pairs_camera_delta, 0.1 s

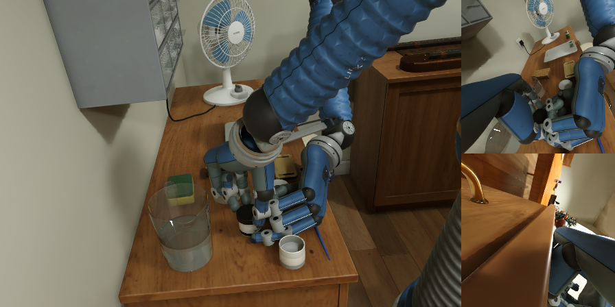R 56 155 848, -91 42 1, 20 48 -86, 35, tips 27 33 198, 27 117 200, 11 70 120, -19 65 107. L 39 117 821, 10 86 50, 49 39 -78, 48, tips 27 -38 198, 41 -112 200, 10 -111 199, -19 -69 90. Camera 578, -10 -86 -50

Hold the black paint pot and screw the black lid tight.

R: position x=-1 y=+1 z=+1 rotation rx=-0.1 ry=+0.0 rz=+0.0 grip=-14 thumb thumb_x=+0 thumb_y=+13 thumb_z=+0 index index_x=+1 index_y=-11 index_z=+0 middle middle_x=+0 middle_y=+0 middle_z=+0 ring ring_x=+0 ring_y=+0 ring_z=+0 | L: position x=+0 y=+1 z=+0 rotation rx=+0.1 ry=+0.0 rz=+0.0 grip=-15 thumb thumb_x=+1 thumb_y=-12 thumb_z=-2 index index_x=-1 index_y=+6 index_z=-1 middle middle_x=+1 middle_y=+5 middle_z=-1 ring ring_x=+0 ring_y=+0 ring_z=+0
